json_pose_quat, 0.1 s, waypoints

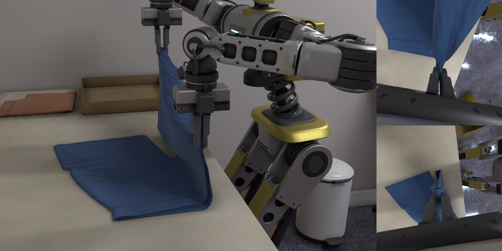R 312 -75 1057, 0 0 -100, -100 4 0, 10. L 318 352 938, 0 0 -100, -100 4 0, 5. Base. Camera 568 1192 1291, -24 -91 -34, -97 26 0
{"right": {"position": [0.312, -0.075, 1.057], "rotation": [0.001, 0.694, -0.720, 0.000], "gripper": 0.010}, "left": {"position": [0.318, 0.352, 0.938], "rotation": [0.000, 0.692, -0.722, 0.000], "gripper": 0.005}, "base": [0.000, 0.000, 0.000]}

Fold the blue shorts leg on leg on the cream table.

{"right": {"position": [0.323, -0.075, 1.057], "gripper": 0.007}, "left": {"position": [0.323, 0.352, 0.938], "rotation": [0.002, 0.695, -0.719, 0.000], "gripper": 0.003}}
